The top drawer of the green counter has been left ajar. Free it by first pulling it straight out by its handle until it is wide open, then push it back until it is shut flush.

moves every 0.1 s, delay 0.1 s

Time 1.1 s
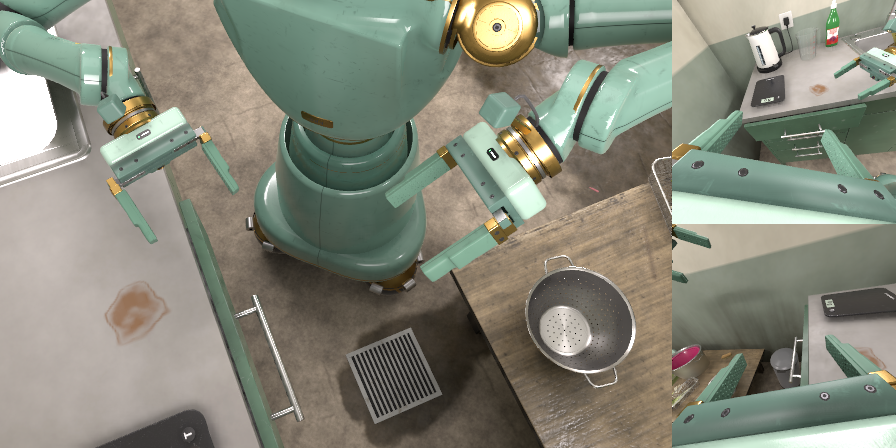C566 R456680333555529422418498442110e374690420 L520650314421544458477543587110e626631373

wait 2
L499503499503499501500
L497508496507499504500e499510488
L494513493511498506500e501520480
L492519490515496508500e500527475
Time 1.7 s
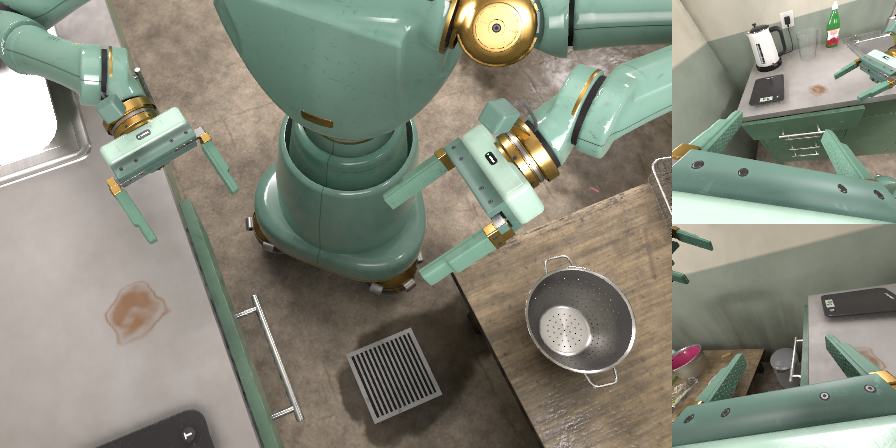C566 R456680333555529422418498442110e374690420 L519651313420544459476538589110e626632370

R500499501 L490525489519494510500e498534472
L488531488524493512500e495542470
L486537487527491513500
L485542487530489514500
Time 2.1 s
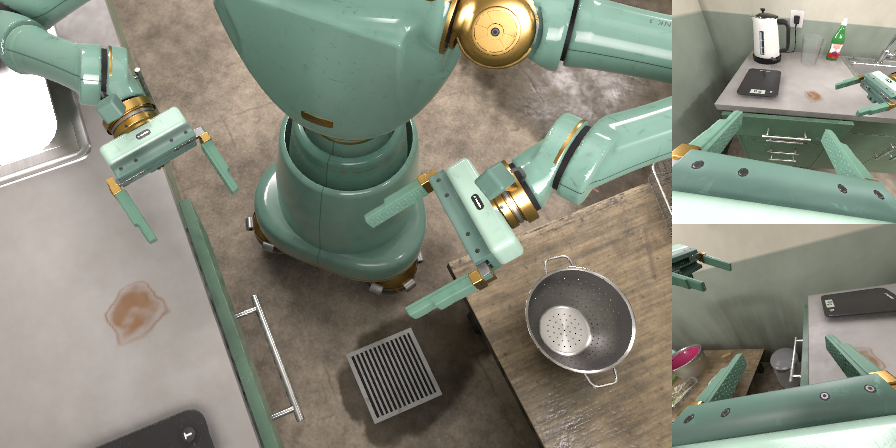C566 R456680333555529422418498442110e374690421 L515661308417543465465508593110e625646359

L484547488533487514500e486562480
L483551491535485514500e482568487
L483554493536483514500e479569496
L483554497536482514500e477566504
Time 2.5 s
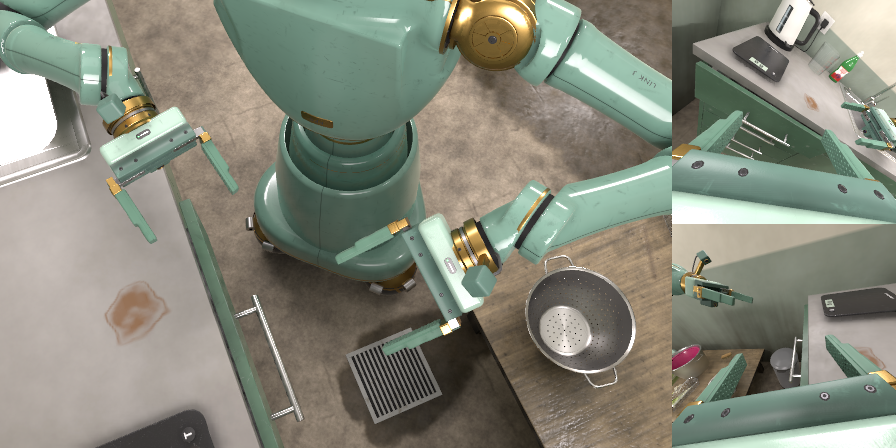C566 R456680333555529422418498442110e374689421 L507684302414540470452451573110e617680350

L483554501535482513500e476562512
L484552504534482512500e475556518
L486548507531483510500e476549522
L488543508528485509500
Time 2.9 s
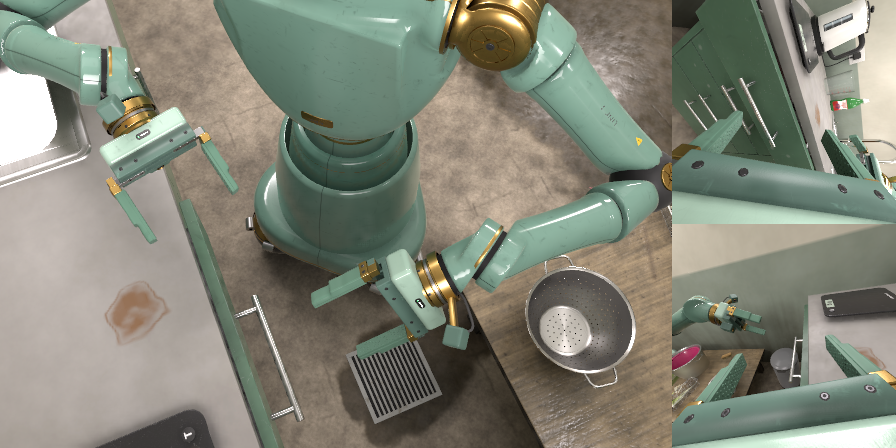C566 R456680333555529422418498442110e374690421 L501704302414539468451418531110e609699354

L490536508523487507500
L492528508518489505500
L495519507513492503500
L497510504507496502500
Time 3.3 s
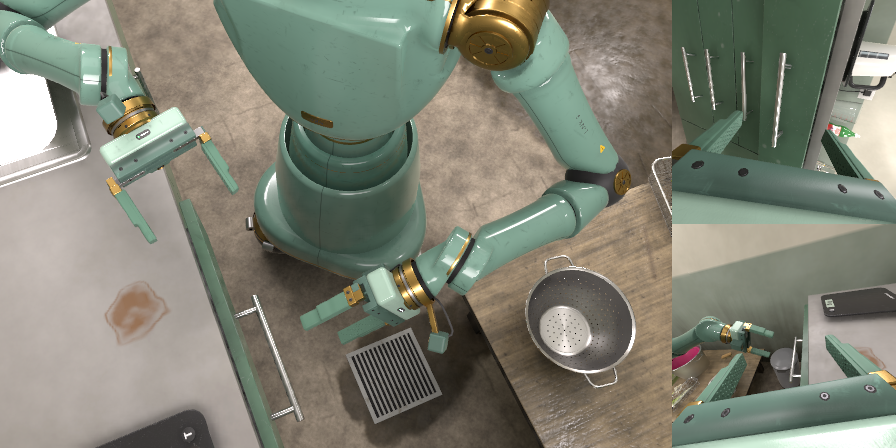C566 R456680333555529422419498442110e374690421 L496721305416542466460409489110e600715365

hold
hold
L501499500500500500500
hold
L498501500500500500460
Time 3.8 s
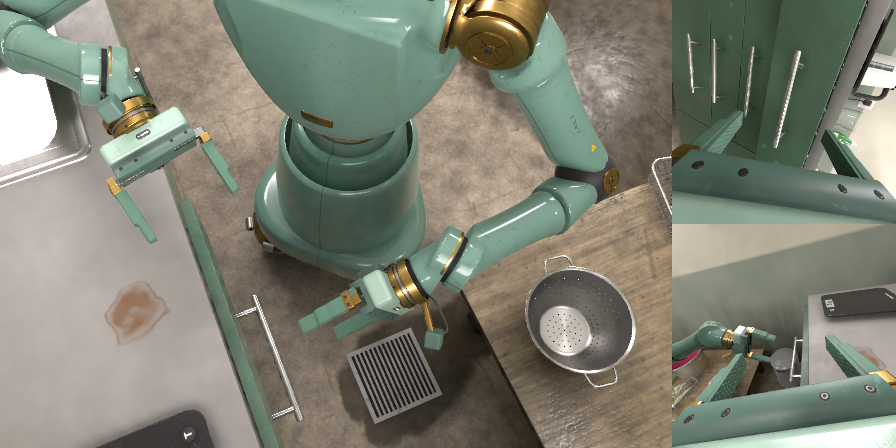C566 R456680333555529422419498442110e374690421 L496722306416542466461409484110e599716366

L490504497500500500460
L481509492500500500460
L474513489500500500472
L470515488
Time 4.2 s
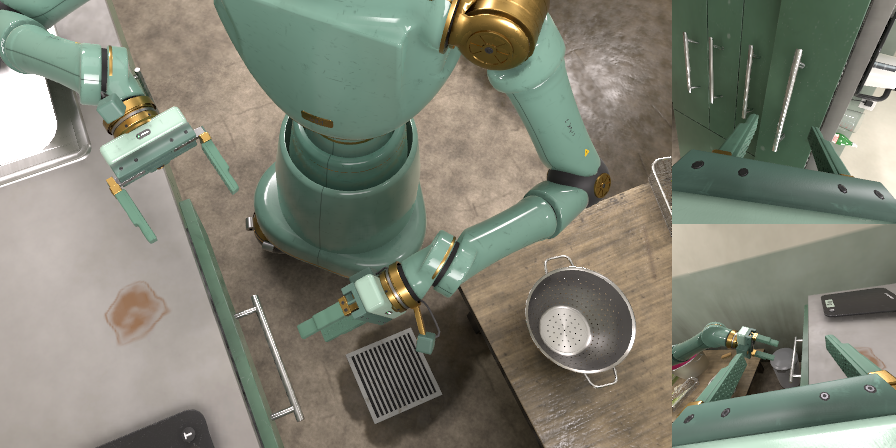C566 R456680333555529422418498442110e374690421 L491725303416542466461409484055e592719363

L469515488
L471514489
L478510492
L486506495
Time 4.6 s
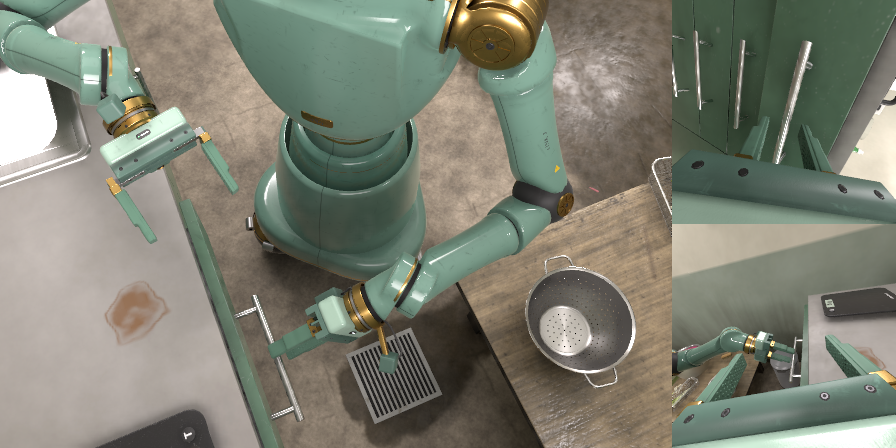C566 R456680333555529422418498442110e374690421 L480731298416542465462409484042e582723360

L494503498
L498501500
hold
L500499500500500499460
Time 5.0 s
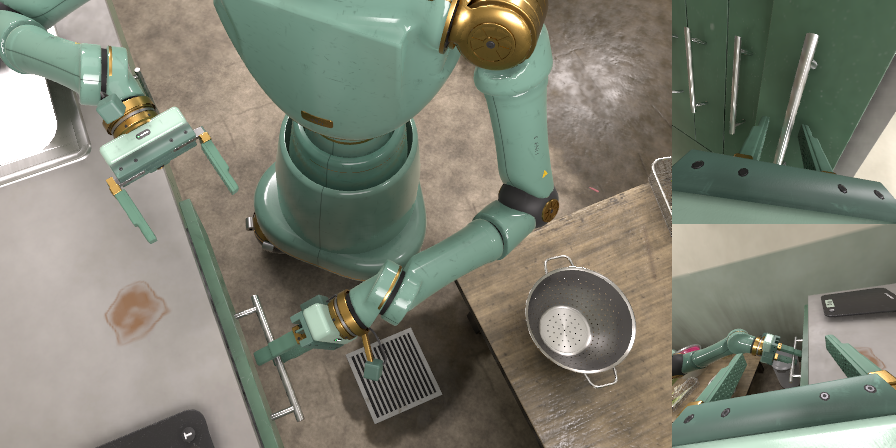C566 R456680333555529422418498442110e374690421 L476733297416542465461409483042e578724359

L500499500500500499460
L500499500500500500464
hold
hold
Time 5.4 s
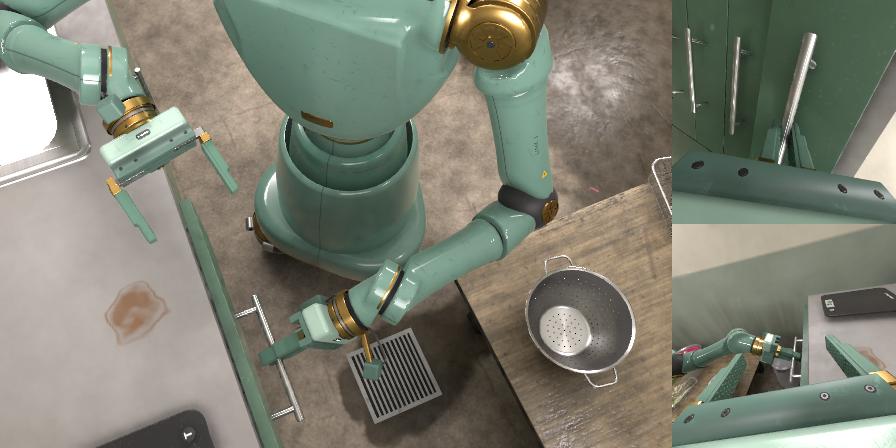C566 R456680333555529422418498442110e374690421 L476733297416543465461409483012e578724359

hold
L507500503e509497500
L514500506
L526500511
L535500514
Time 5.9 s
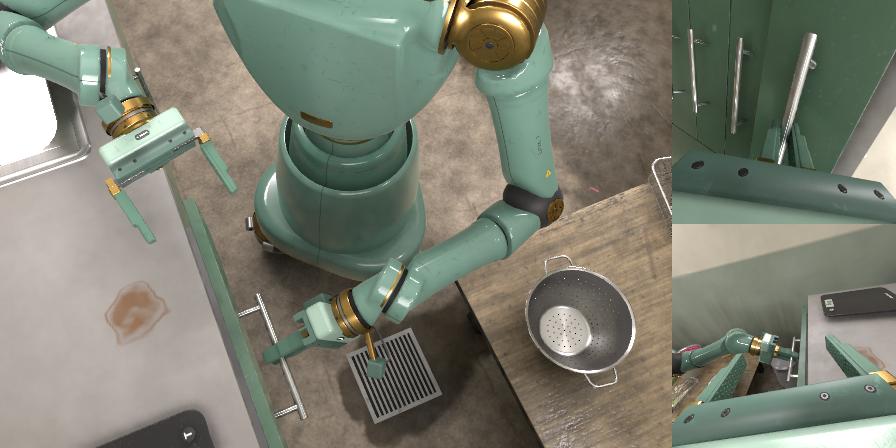C566 R456680333555529422418498442110e374690421 L479733298416542465461409483012e584723361

L543501517
L546501518
L548501518
L548501518
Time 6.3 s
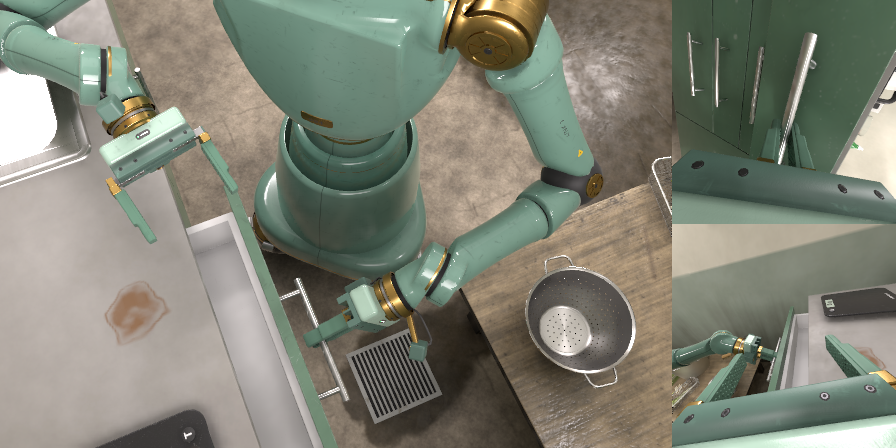C566 R456680333555529422419498442110e374690421 L497732306416542465462409484012e602715371

L548502517
L548502517500499499500
L548502517
L548502517
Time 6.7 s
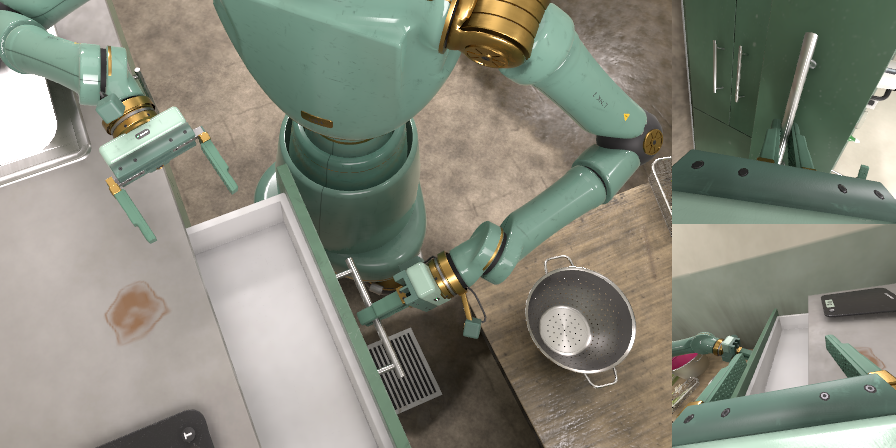C566 R456680333555529422419498442110e374690421 L516732314415541466462409484012e620698380

L547502516e520469533
L546502516501499498500e507488547
L546502516
L546502516
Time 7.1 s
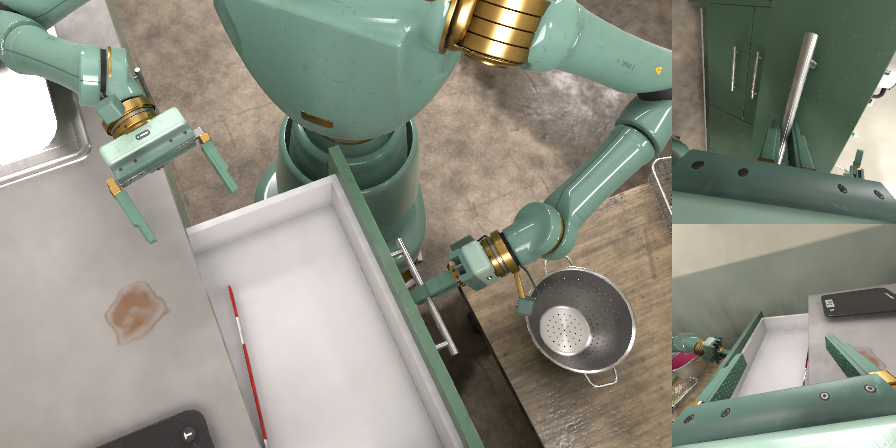C566 R456680333555529422419498442110e374690421 L536732323416542467461409484012e625689399

L546502516
L546502516
L543502515
L540502514
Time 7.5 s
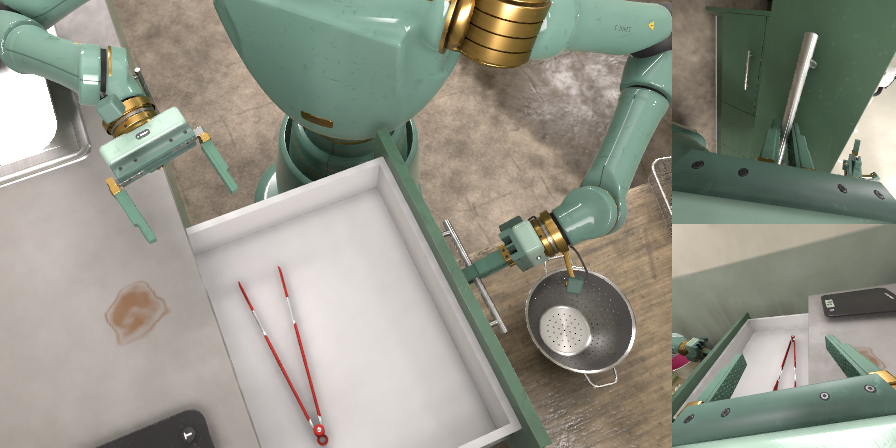C566 R456680333555528422419498442110e374690421 L555732330415542467461409485012e623685416

L534502512e491499522
L527502509e490504519
L519503506e493503513
L514502504e496500509
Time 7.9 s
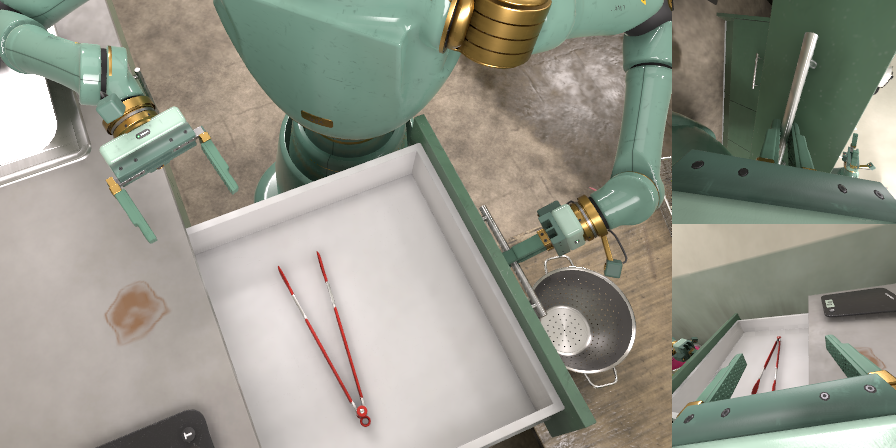C566 R456680333555529422419498442110e374690421 L568732336416542467461409485012e620685423

hold
L505502500
hold
hold
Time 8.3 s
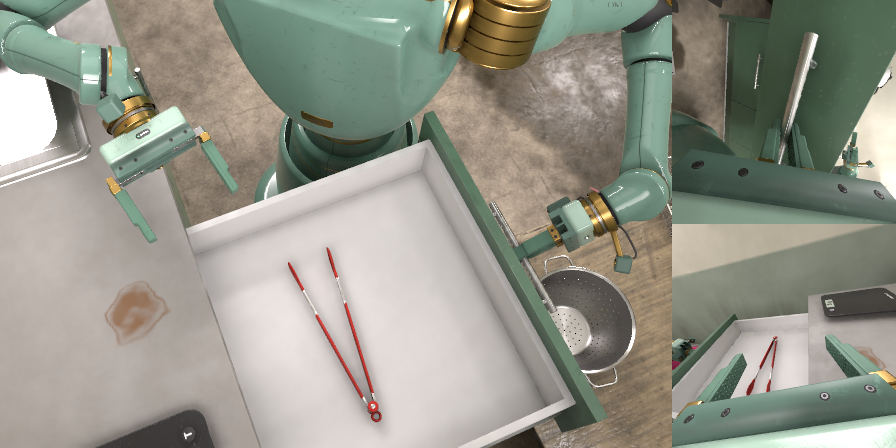C566 R456680333555529422419498442110e374690420 L570732336416542467461409485012e620685424

L497503497
L489503494
L477503488
L466502484
L459502480
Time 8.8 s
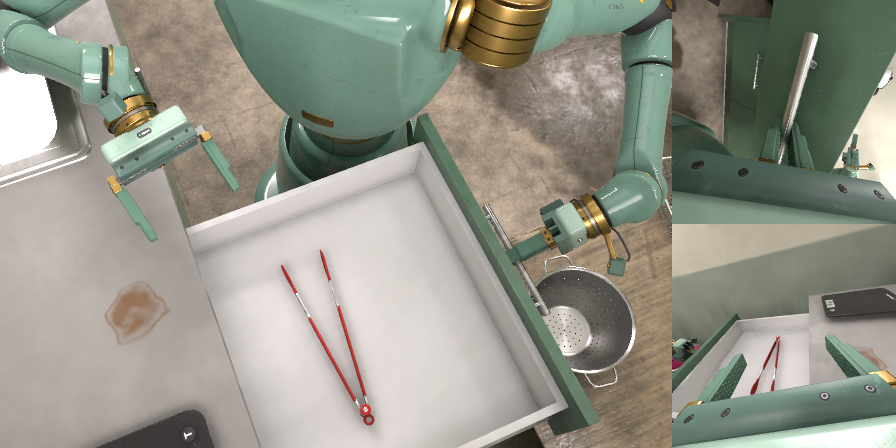C566 R456680334555529422418498442110e374690421 L564732334416542466461409484012e621687420

R501500498 L456502479
L455502478
L455502478
R500500499 L455502478
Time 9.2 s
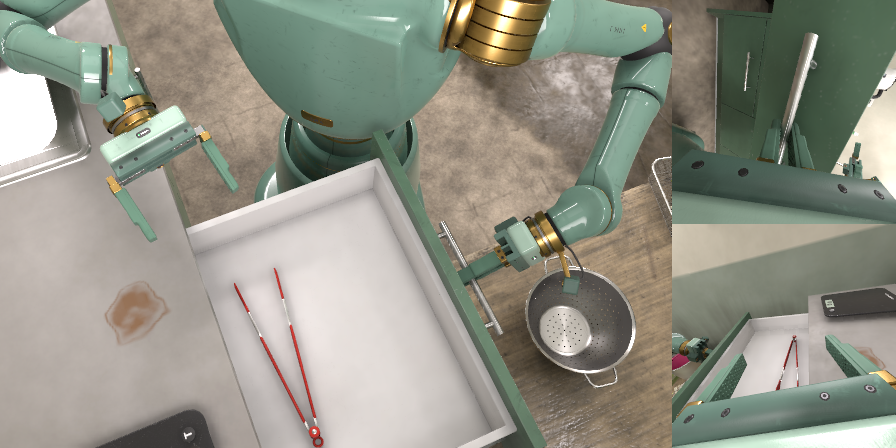C566 R456680334555529421418498442110e374690420 L544732326416543466461410484012e623692405

L456502478
L456502479
L456502479
L455502479500501501500
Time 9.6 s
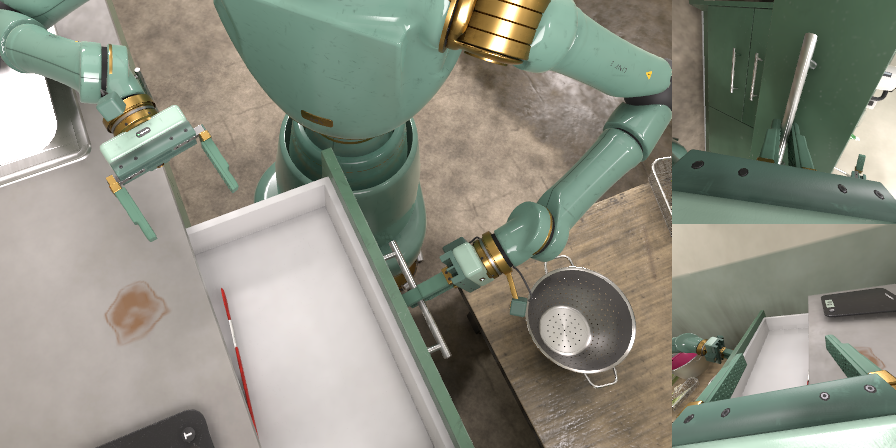C566 R456680334555529421418498442110e374690420 L524732318417543465460410484012e620699384

L454501479
L454501479
L453501479
L453501479
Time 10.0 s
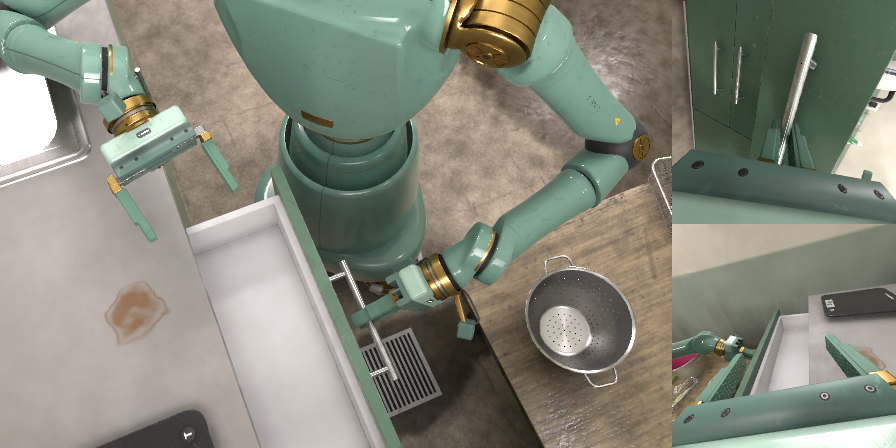C566 R456680333555529422418498442110e374690420 L504732309417543465460410483012e604715372

L453501480
L453500480
L454500481499501501500
L456500482
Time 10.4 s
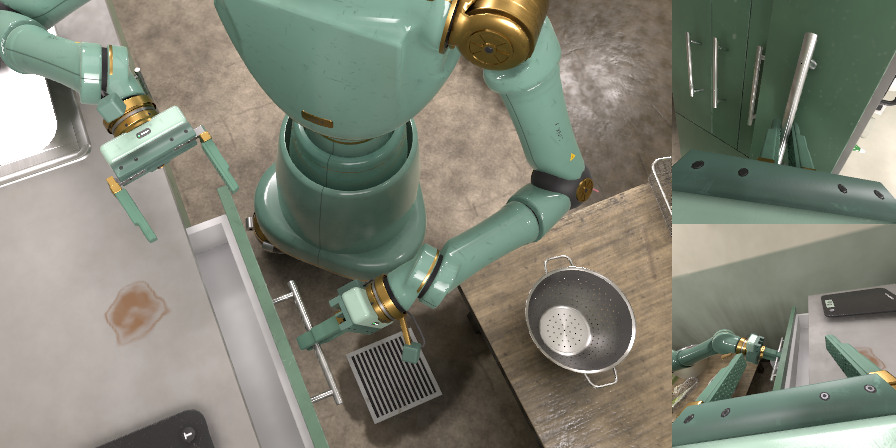C566 R456680333555529422418498442110e374690420 L485733301417543465460410483012e584723362

L460500484
L467500487
L473500490
L480500493e483498490
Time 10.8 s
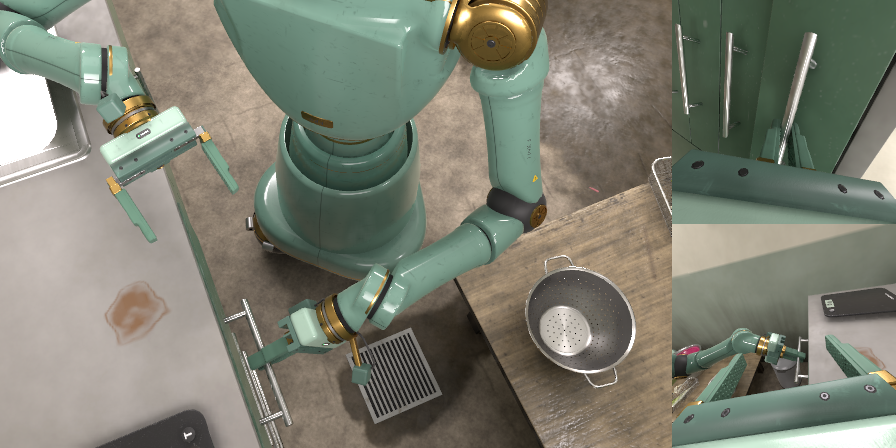C566 R456680333555529422418498442110e374690420 L469733294417543465461410483012e569725356

L484499495499501500500
L488500496
L491500497
L495500499
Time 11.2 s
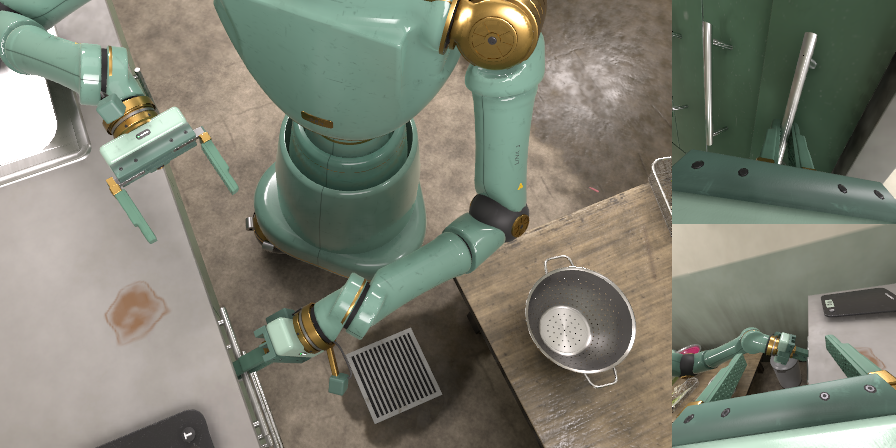C566 R456680333555529422418498442110e374690421 L462733291416542465461409483012e564724353

L497500500
hold
hold
hold
